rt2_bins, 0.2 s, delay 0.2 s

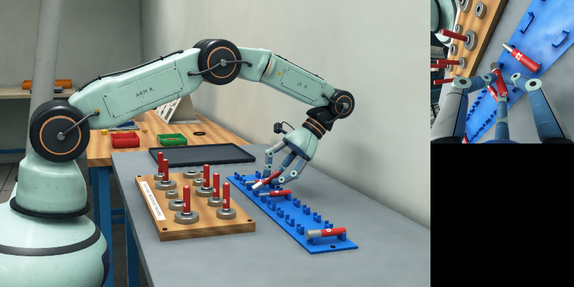R 477 47 37, -67 -1 -74, 74 0 -67, 11, tips 0 -19 145, 10 5 145, -9 5 145. Base. Camera 7 -1081 380, 26 94 -20, 96 -27 0

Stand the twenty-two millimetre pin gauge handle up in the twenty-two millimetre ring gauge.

0 111 145 145 128 111 129 255 128 128 128 128 128 128 128 128 128 128 128 128
